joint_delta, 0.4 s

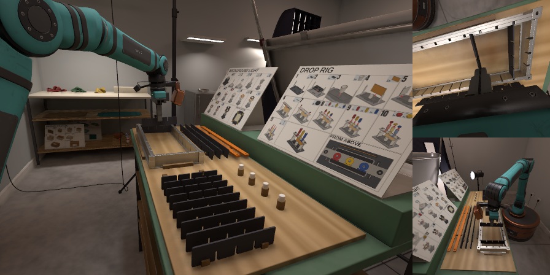R joints -44 21 79 -2 79 55, 648 558 106, 5 -1 -100, 18 98 0, 2. Camera 314 -360 299, 52 81 -27, 85 -53 5

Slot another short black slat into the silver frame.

R493513492500492508498
